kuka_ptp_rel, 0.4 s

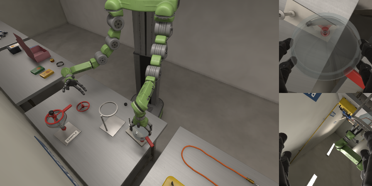R joints 37 19 19 53 -127 113 -77, 616 -291 308, 58 82 0, -62 44 -65, 126, tips 19 -74 147, 18 74 147, -18 74 147, -18 -74 147. L joints 6 47 5 47 137 122 48, 663 258 185, 0 1 -100, -11 99 1, 106, tips 20 61 147, 18 -60 147, -18 -60 147, -18 61 147. Torso joints 768. Base. Camera 1113 478 1073, -62 -30 -73, -40 92 -4

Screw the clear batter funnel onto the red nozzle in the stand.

R: PTP_REL {A1 0.01, A2 -1.01, A3 2.51, A4 -1.55, A5 0.00, A6 0.01, A7 -0.06}
L: PTP_REL {A1 -0.03, A2 -1.47, A3 1.83, A4 0.38, A5 -0.49, A6 0.67, A7 -49.61}
L: GRIP(90.7)
SET_torso({t1 -2.3})
